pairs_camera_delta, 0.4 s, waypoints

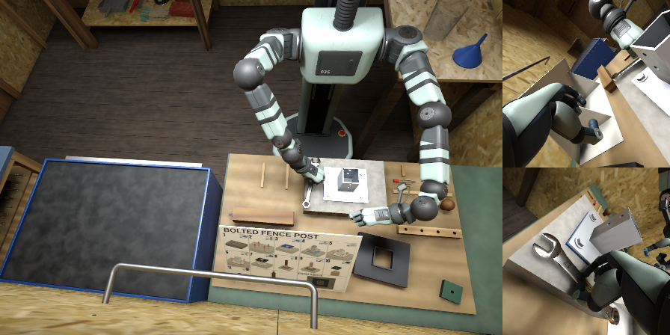R 236 48 1108, 2 44 90, 95 27 -16, 7, tips 15 25 91, 15 50 92, 5 38 53, -8 37 47. L 355 172 955, -25 39 88, 97 4 26, 19, tips 14 -17 91, 14 -62 92, 5 -36 62, -8 -34 55. Base. Camera 1136, -9 -38 -92

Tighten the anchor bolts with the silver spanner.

R: position x=+0 y=+1 z=+4 grip=-7 thumb thumb_x=+1 thumb_y=+10 thumb_z=-5 index index_x=+2 index_y=-9 index_z=-4 middle middle_x=+0 middle_y=+0 middle_z=+0 ring ring_x=+0 ring_y=+0 ring_z=+0 | L: position x=+0 y=+0 z=+0 grip=-1 thumb thumb_x=+0 thumb_y=+0 thumb_z=+0 index index_x=+0 index_y=+0 index_z=+0 middle middle_x=+0 middle_y=-1 middle_z=-1 ring ring_x=+0 ring_y=+0 ring_z=+0 | base forward=+0 left=+0 turn_left=+0.0
